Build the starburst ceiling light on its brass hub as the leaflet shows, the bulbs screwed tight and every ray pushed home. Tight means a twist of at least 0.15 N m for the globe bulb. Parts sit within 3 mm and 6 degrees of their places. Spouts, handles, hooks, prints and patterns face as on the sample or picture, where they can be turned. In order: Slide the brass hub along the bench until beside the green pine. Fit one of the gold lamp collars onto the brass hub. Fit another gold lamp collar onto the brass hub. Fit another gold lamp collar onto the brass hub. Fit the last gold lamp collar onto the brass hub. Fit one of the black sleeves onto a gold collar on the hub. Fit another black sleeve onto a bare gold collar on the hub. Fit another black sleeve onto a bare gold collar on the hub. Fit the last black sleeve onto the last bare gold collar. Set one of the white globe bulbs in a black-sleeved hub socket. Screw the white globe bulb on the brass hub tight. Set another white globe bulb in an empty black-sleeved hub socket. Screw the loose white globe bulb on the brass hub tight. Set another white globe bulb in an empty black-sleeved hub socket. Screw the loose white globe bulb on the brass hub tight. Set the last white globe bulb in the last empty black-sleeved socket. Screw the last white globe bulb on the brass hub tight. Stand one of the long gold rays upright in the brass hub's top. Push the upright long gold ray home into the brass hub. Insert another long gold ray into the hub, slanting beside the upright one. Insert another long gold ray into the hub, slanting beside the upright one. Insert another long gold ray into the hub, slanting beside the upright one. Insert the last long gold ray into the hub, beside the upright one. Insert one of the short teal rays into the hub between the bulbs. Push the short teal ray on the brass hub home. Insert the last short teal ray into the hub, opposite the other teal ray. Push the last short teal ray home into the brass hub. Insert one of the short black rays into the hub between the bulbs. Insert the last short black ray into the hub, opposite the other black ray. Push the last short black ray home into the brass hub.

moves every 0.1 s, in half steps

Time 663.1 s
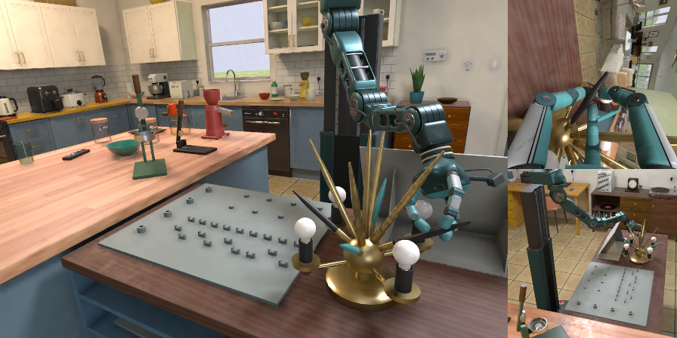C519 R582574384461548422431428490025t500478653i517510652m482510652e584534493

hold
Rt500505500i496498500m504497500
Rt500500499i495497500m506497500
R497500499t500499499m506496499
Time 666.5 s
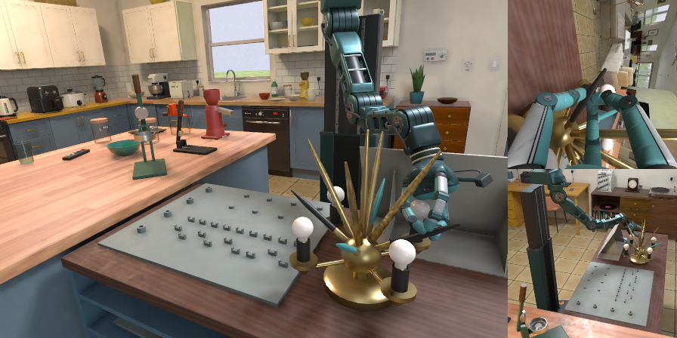C519 R577575385461548421430429492004t500481652i505503648m495503651e581536495

hold
hold
hold
hold
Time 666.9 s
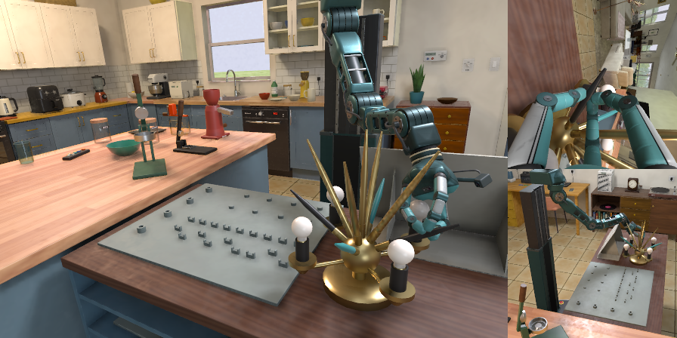C519 R577575386461548422430429492004t500481652i505503648m495503651e581536495

hold
hold
hold
hold
hold
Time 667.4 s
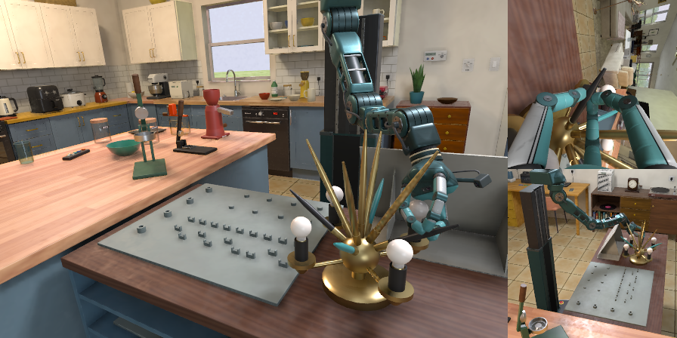C519 R577575386461548422430429492004t500481652i505503648m495503651e581536495

R500504500500500500500t500530482i473484476m532481468
R506498498t500515494i487492491m517490488
Rt500499500i500500501m501500500
R505498496i501501500m499500500
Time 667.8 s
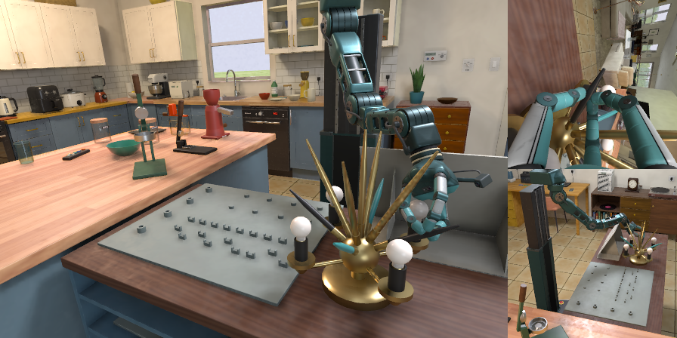C519 R577575386461548422430429492006t500479653i505503648m494503652e581536495

R506500498t500499499i502501500m499500499
R504504499t500499499i502501499
R502504499t500497500i503502500m499501499
R503502501t500494500i509505502m490506499
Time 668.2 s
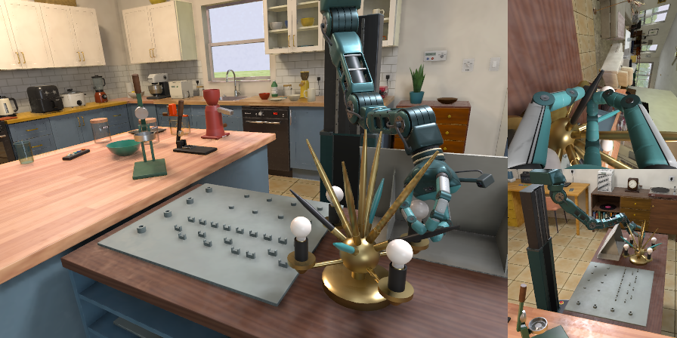C519 R578575385461548422430429492012t500477652i508505648m492505652e582536495

R508494506i510506503m485509499
R518482509t500499500i509505503m485509500
R533464506497498499500t500502500i506503502m493504501
R547450502496498499500t500504500m500500501
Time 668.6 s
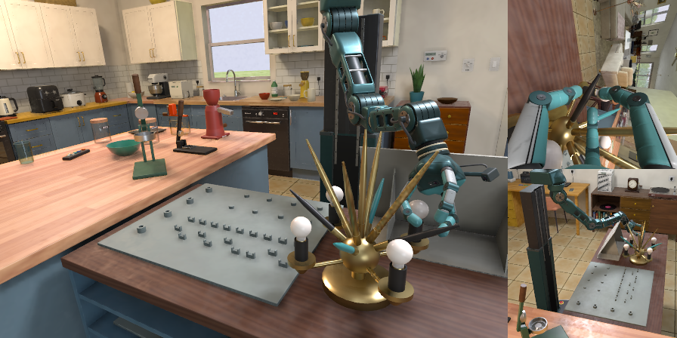C519 R582571386461548421430429492033t500473652i518511651m477513651e583537496

R557436488494496500500i502501501
R565424475493494498500m502499501
R570420471491494497500
R573422472492494496500
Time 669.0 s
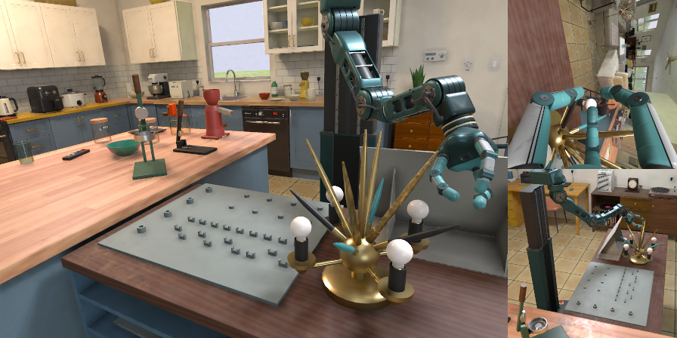C519 R595556382465544417429430493031t500476652i520512652m479512653e589532492

R570424475492494496500
R563428480493494498500
R548444485495496497500
R534460489495496497500
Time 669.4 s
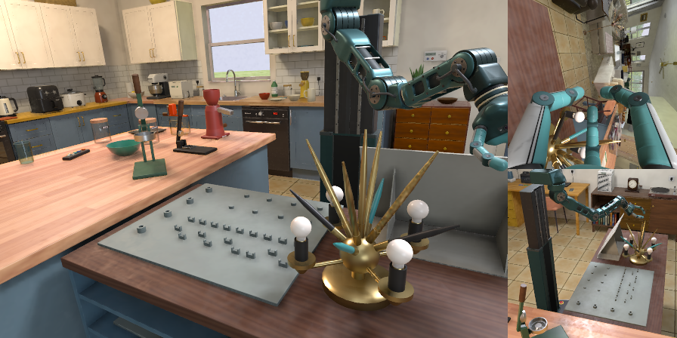C519 R609541378469541414428431493031t500476652i520512652m479512653e596524487

R517480494497498499500
hold
hold
hold
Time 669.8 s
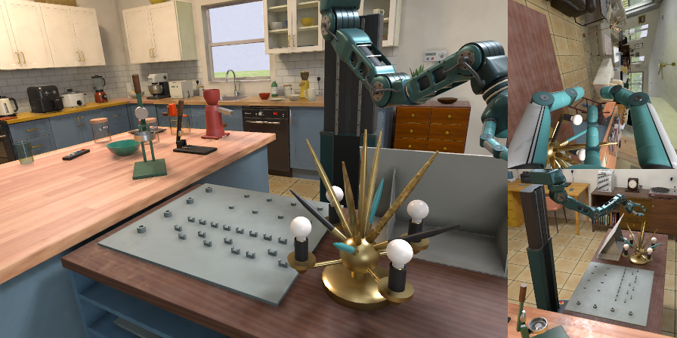C519 R611539377470540414428431494031t500476652i520512652m479512653e597523486

R500500500
hold
hold
hold
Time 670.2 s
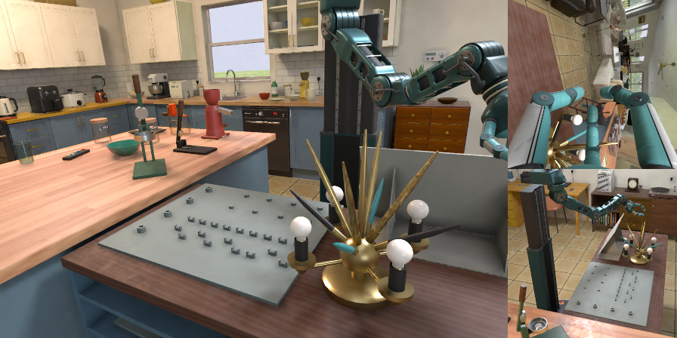C519 R611539377470540414428431494031t500476652i520512652m479512653e597523486

hold
hold
hold
hold
